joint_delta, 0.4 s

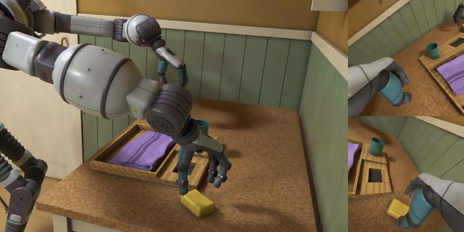R joints -55 110 62 49 141 -55 -65, 747 -776 924, 0 1 -100, 89 45 1, 74, tips 21 11 153, 30 105 155, 5 106 154. L joints 112 16 -82 98 54 -77 59, 740 -184 1014, -1 0 -100, -91 41 0, 27, tips 21 -34 153, 30 -81 154, 6 -82 154. Torso joints 432. Base. Camera 565 -1502 1362, 14 93 -33, 99 -13 6

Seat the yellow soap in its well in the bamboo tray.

R489505504484511493484501t500500500i500500500m500500500 L500500500500500500500501t500500500i500499500 B500500500
